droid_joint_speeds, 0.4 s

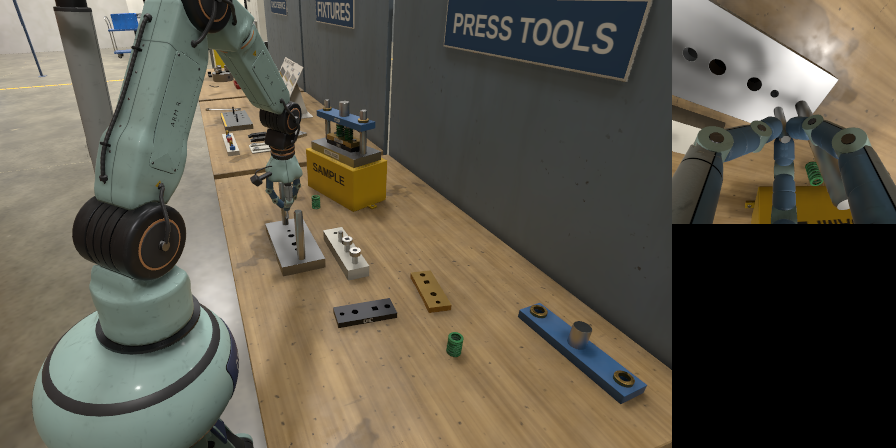R joints -46 23 115 7 32 -49, 301 360 114, 0 17 -99, 0 99 17, 5, tips 0 -11 146, 9 5 146, -9 5 146. Torso joints 319. Base. Camera 124 -617 608, 27 83 -50, 95 -32 -2

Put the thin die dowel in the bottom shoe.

[0.03, 0.17, -0.03, 0.10, -0.07, -0.14, 1.00, 0.000, 0.000, 0.000, 0.000, 0.000, 0.000, 0.000, 0.000, 0.000, 0.000, 0.000, 0.000, 0.000]
